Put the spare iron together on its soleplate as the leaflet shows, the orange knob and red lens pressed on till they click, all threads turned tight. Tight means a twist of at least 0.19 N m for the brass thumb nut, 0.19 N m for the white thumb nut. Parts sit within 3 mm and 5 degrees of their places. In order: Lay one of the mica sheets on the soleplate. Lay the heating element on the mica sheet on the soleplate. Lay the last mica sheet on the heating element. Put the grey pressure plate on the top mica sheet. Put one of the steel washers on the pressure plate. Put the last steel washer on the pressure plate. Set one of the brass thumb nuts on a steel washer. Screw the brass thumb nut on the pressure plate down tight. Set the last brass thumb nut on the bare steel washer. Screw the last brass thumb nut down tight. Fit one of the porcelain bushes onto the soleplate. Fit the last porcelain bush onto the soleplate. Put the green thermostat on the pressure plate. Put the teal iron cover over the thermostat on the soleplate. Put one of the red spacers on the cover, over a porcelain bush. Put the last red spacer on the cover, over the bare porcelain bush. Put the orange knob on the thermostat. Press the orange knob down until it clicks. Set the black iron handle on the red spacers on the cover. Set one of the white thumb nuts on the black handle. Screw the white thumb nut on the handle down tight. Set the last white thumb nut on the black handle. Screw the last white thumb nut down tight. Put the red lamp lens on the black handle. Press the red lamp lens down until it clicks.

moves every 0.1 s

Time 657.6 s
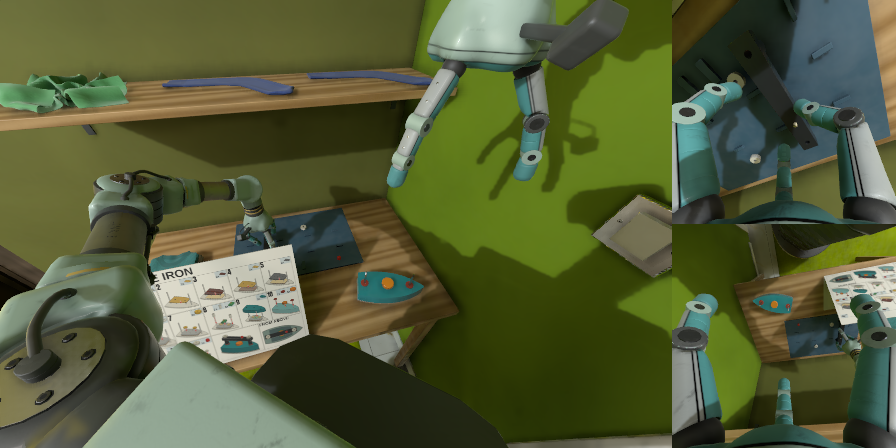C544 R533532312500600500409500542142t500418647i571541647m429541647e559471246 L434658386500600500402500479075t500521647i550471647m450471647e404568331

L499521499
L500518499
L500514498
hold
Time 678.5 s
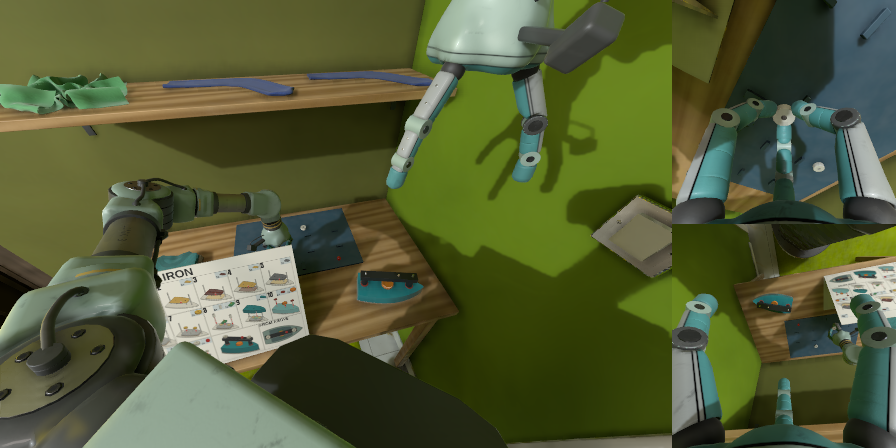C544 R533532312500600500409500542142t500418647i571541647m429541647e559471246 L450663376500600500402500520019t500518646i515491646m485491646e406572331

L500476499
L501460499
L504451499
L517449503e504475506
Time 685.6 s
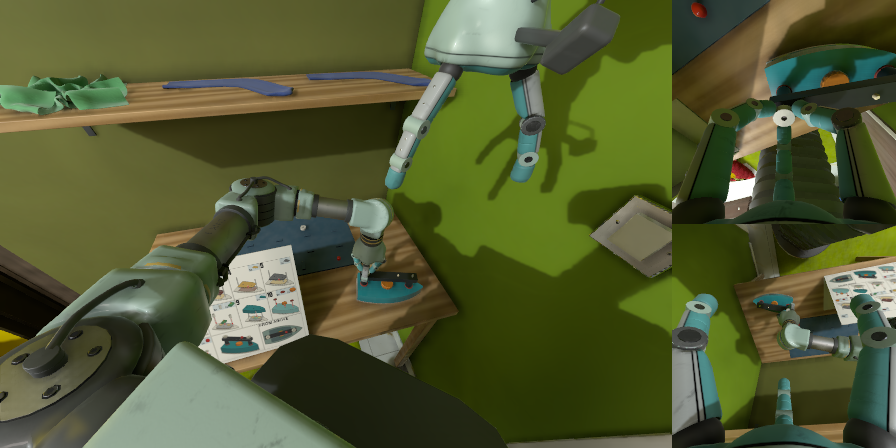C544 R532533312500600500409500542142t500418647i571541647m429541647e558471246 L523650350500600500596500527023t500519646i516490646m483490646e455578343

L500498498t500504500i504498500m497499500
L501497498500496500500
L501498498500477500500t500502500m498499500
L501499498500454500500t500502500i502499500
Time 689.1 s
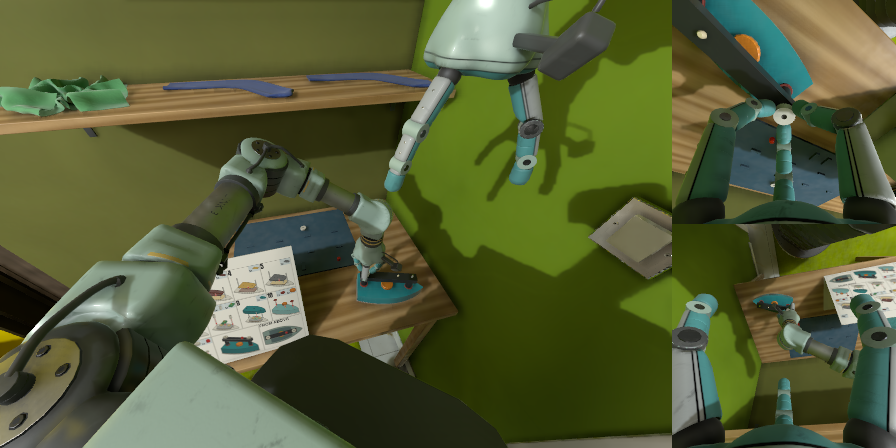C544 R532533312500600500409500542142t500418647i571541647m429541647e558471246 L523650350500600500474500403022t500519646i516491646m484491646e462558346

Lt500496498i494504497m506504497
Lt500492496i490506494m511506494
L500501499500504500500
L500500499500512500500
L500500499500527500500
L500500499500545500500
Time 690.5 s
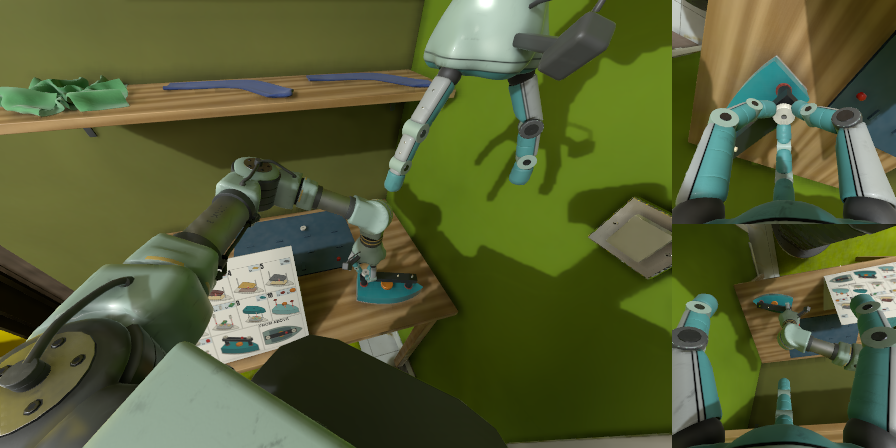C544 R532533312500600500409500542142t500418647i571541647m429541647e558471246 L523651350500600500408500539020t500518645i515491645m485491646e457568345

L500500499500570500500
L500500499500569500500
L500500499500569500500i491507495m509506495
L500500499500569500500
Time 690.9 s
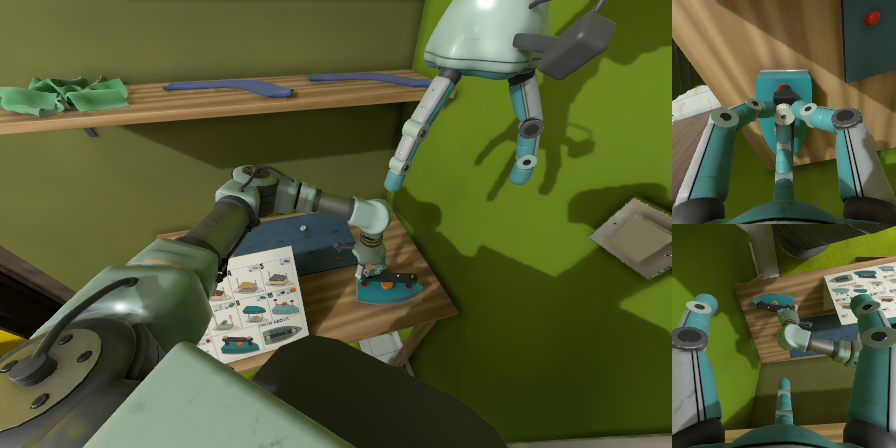C544 R532533312500600500409500542142t500418647i571541647m429541647e558471246 L523651350500600499466501594020t500518645i515491645m485491646e456572344

L500500499500570500500e500505499
L500500499501570500500
L501500499501570499500
L501500499500570499500
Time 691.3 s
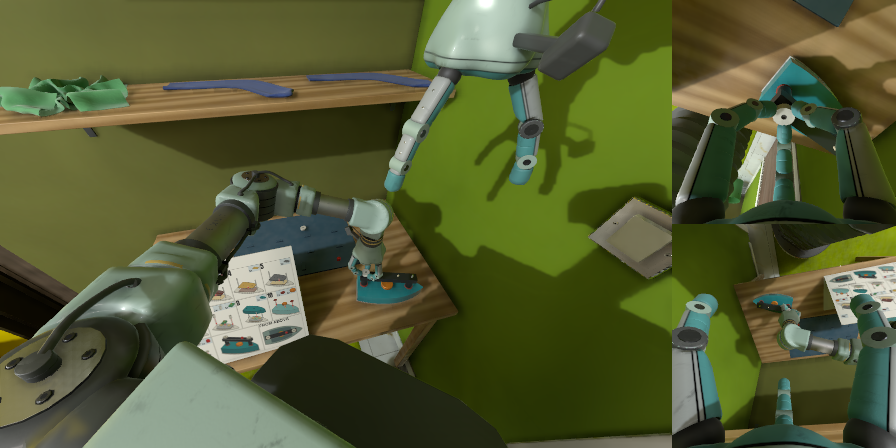C544 R532533312500600500409500542142t500418647i571541647m429541647e558471246 L523651350500600500547500588020t500518645i515491645m484491646e456574344

L501500499500570500500
L501500499500570500500
L501500498500557500500
L500500498500535500500
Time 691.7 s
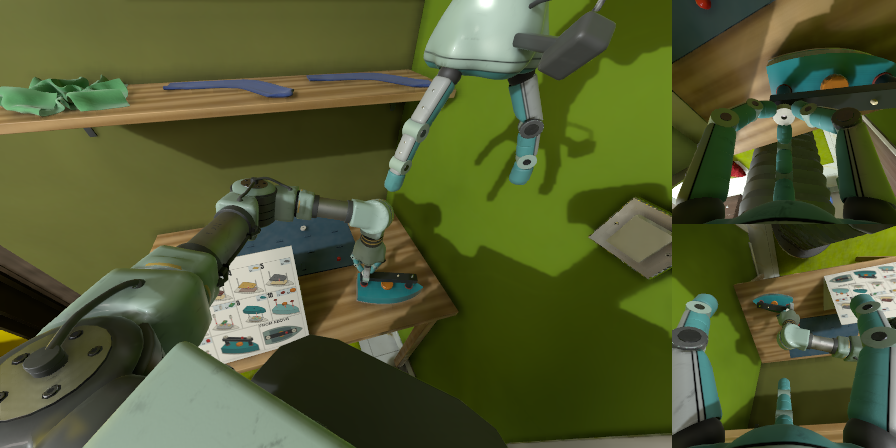C544 R532533312500600500409500542142t500418647i571541647m429541647e558471246 L523651350500600499596500526020t500518645i515491645m484491646e455578343

hold
hold
hold
hold
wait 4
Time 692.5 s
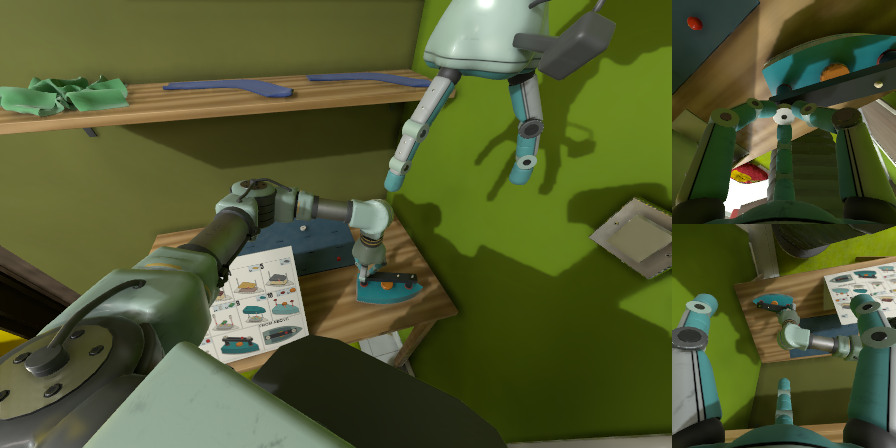C544 R532533312500600500409500542142t500418647i571541647m429541647e558471246 L523651349500600499599500515020t500518646i515491645m484492645e455579343

L500500498500497500500t500496499i496503498m505502498
L500500498500495500500t500499500i499500500m501500500
L500499498500495500500t500501500i501499500m499499500
Lt500503500i502499500m497499500
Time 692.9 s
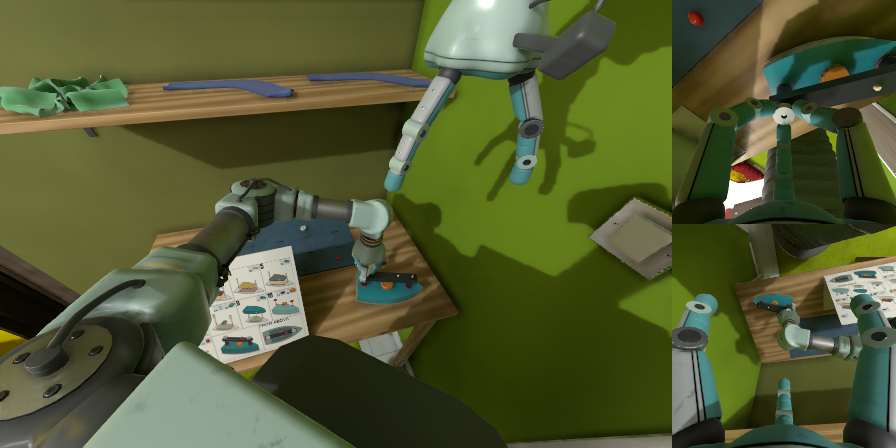C544 R532533312500600500409500542142t500418647i571541647m429541647e558471246 L523651349500600499598500519023t500520646i517491646m484490646e455578343

Li502499500
L500500499501496500500
L500500499501477500500i501499500m498499500
L500500499500454500500t500502500i502499500
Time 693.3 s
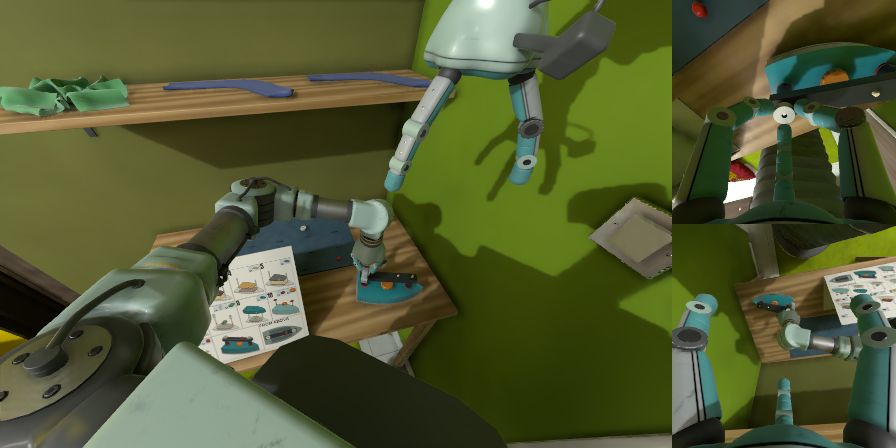C544 R532533312500600500409500542142t500418647i571541647m429541647e558471246 L523650349500600500594500533027t500522646i519490646m481490646e455578343

L500500499500436500500i502498500m498498500
L501500499500430500500m498498501
L501500499500429500500t500501501i501499501
L501500498500429500500
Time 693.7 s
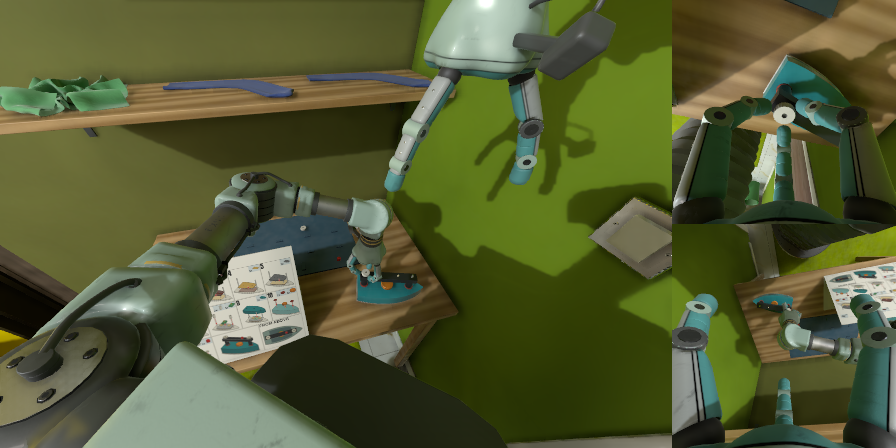C544 R532533312500600500409500542142t500418647i571541647m429541647e558471246 L523650349500600500540500592032t500524647i521488646m479488647e455575344

L500500499500429500500t500501500
L500500498500429500500
L500501499500429500500
L500501499500429500500
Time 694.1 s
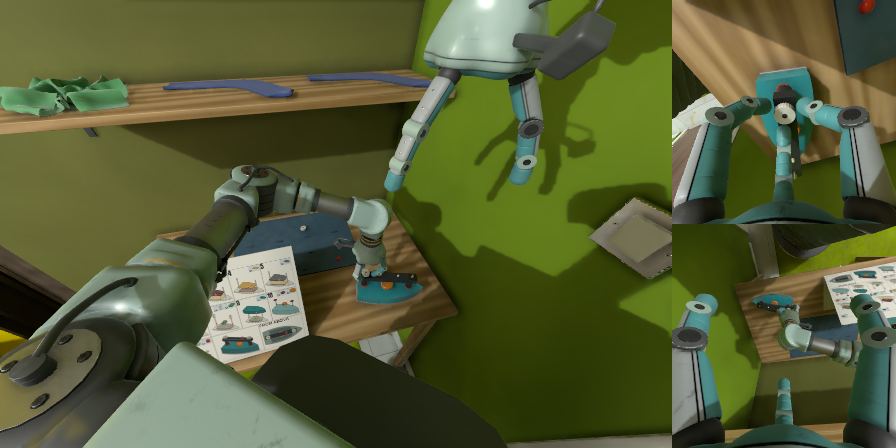C544 R532533312500600500409500542142t500418647i571541647m429541647e558471246 L523650349501600500458500591033t500525646i521488647m479488647e456571345

L500501499500429500500
L500500499500429500500
L500500499500429500500e507483502
L501500499500429500500
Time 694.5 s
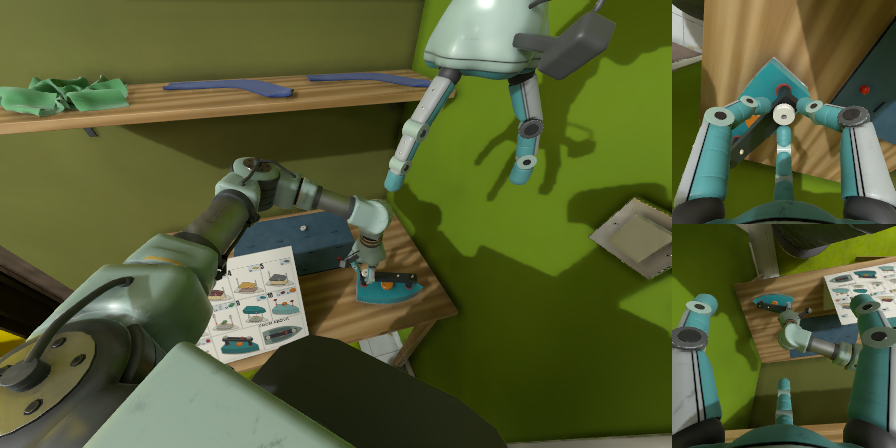C544 R532533312500600500409500542142t500418647i571541647m429541647e558471246 L523650349500600500404500528033t500525646i521488647m479488647e457567345

L501500499500429500500
L501500498499429500500
L500501498499429500500
L500500499500429500500
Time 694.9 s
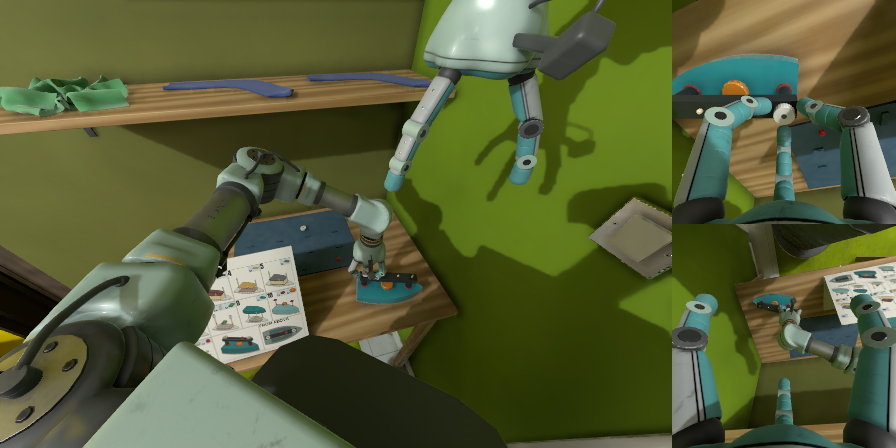C544 R532533312500600500409500542142t500418647i571541647m429541647e558471246 L523650349500600500416500447033t500525646i521488647m479488647e460562346

L500501499500429500500
L500501499500433500500
L500502498500452500500
hold
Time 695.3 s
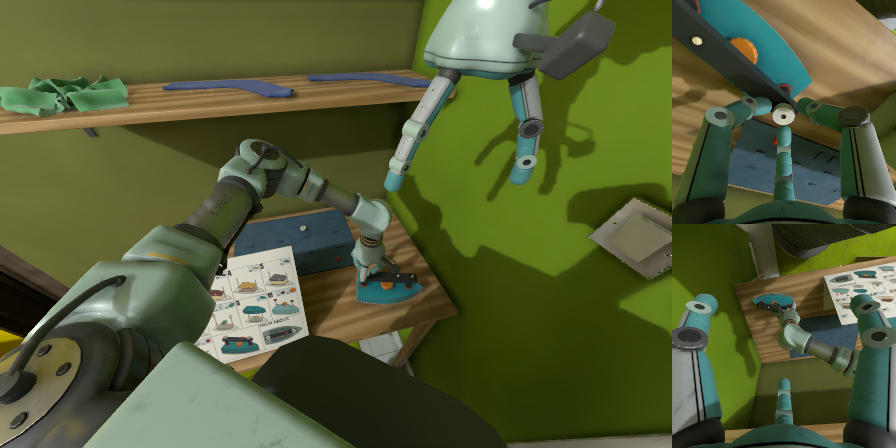C544 R532533312500600500409500542142t500418647i571541647m429541647e558471246 L523651349500600500471500404033t500525646i521488647m479488647e461559346

hold
hold
L500501499500500500500
hold
hold
L500500499
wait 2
L500500499t500495500i495503500m504503500
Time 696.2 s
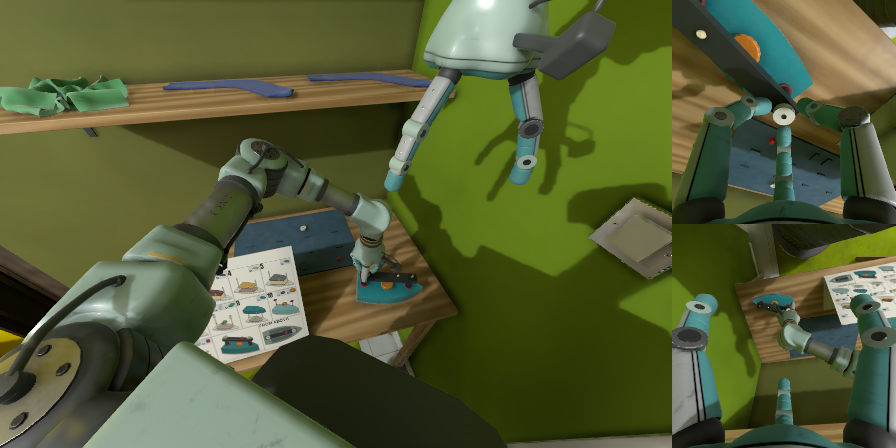C544 R532533312500600500409500542142t500418647i571541647m429541647e558471246 L523651349500600500474500403033t500525646i521488647m479488647e462558346

hold
Lt500495500i495503500m505503500
Lt500496500i497502500m504502500
Lt500498499i495503498m504502498
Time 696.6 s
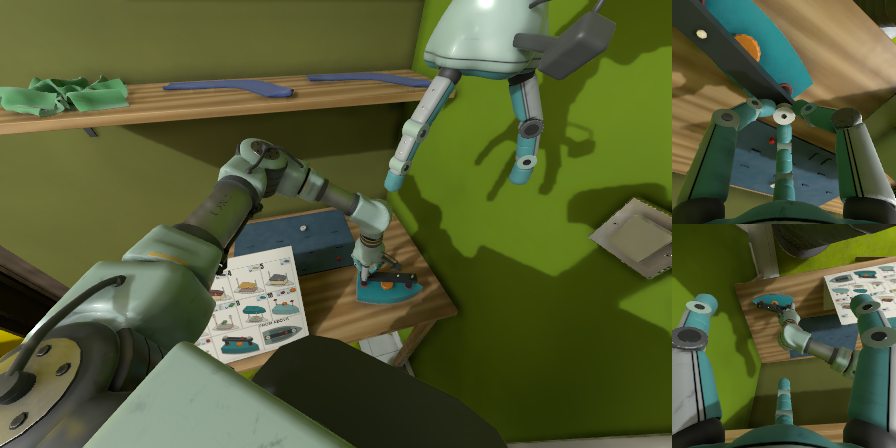C544 R532533312500600500409500542142t500418647i571541647m429541647e558471246 L523651350500600500474500403022t500519647i516491647m484491647e462558346

Lt500495497i491505495m507504496
L500501499500504500500t500494497m508504496
L500500499500512500500i491505495m507504496
L500500499500527500500
L500500499501545500500m508504496
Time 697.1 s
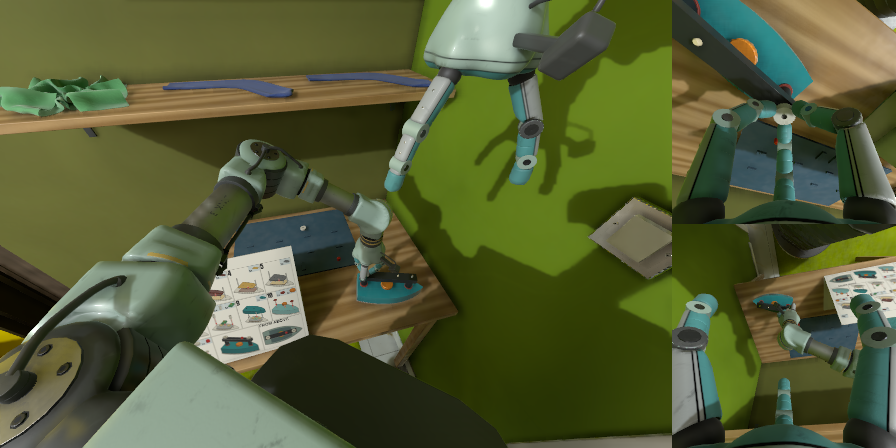C544 R532533312500600500409500542142t500418647i571541647m429541647e558471246 L523651350500600500462500408020t500518646i515491646m484492646e461559346

L500500499501559500500i492506496
L499500499501567500500
L499500499500569500500t500494497m509503496
L499500499500570500500t500493497i491507495
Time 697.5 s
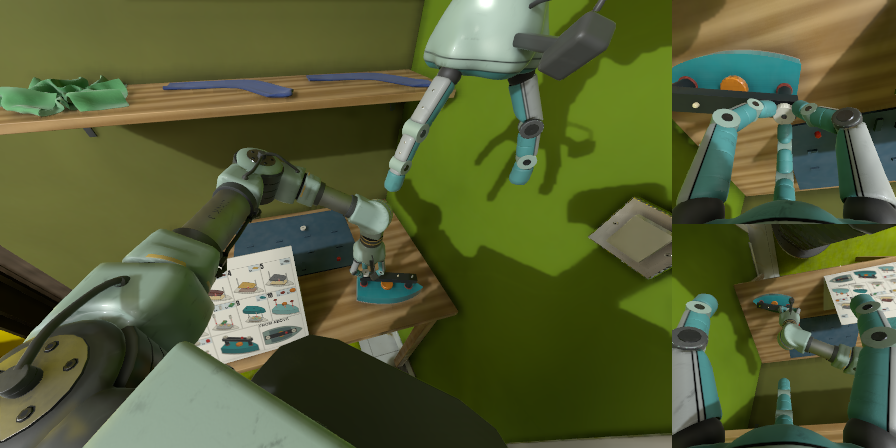C544 R532533312500600500409500542142t500418647i571541647m429541647e558471246 L523651350500600500409500458020t500518646i515491646m484492646e459563345

L500500499500570500500t500492497i489508494m511505495
L500500499501570500500
L500500499501570500500t500493497
L500500499501569500500
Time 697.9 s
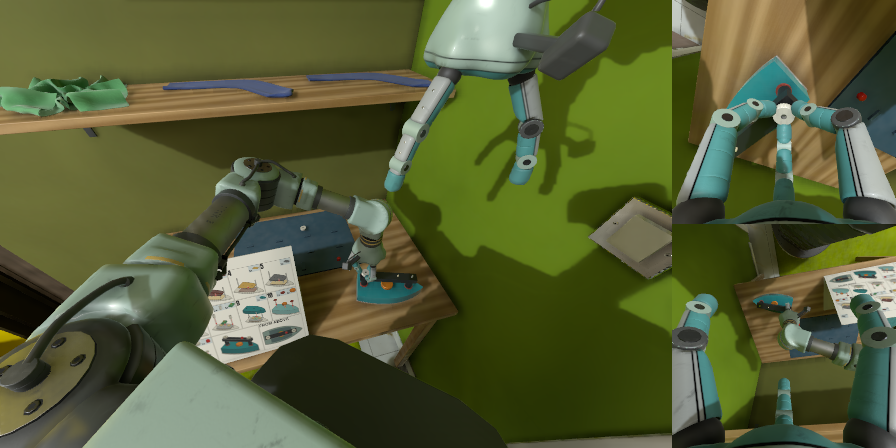C544 R532533312500600500409500542142t500418647i571541647m429541647e558471246 L523651350501600500408501539019t500518646i515491646m485491646e457568345

L500500499500569500500
L500500499500570500500
L500500499500570500500
L500500499501570500500
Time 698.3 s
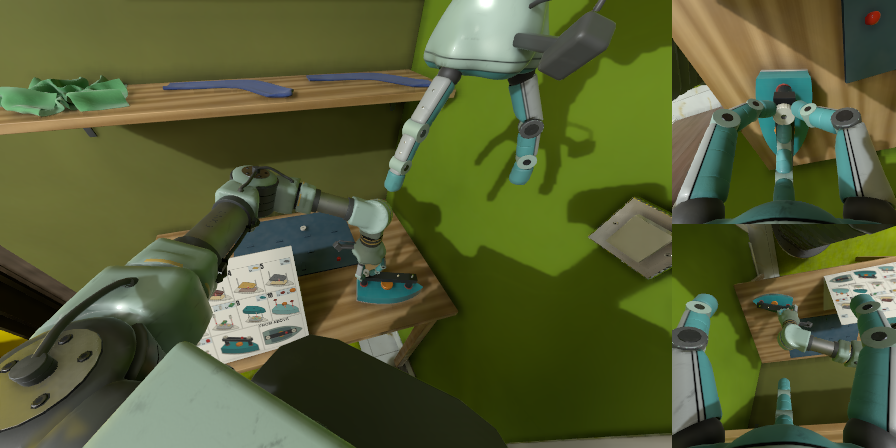C544 R532533312500600500409500542142t500418647i571541647m429541647e558471246 L523651350500600499467501594019t500518646i515491646m484491646e456572344

L500500499501570500500
L500500499501570500500
L500500499500570500500e500505499
L500500499500569500500
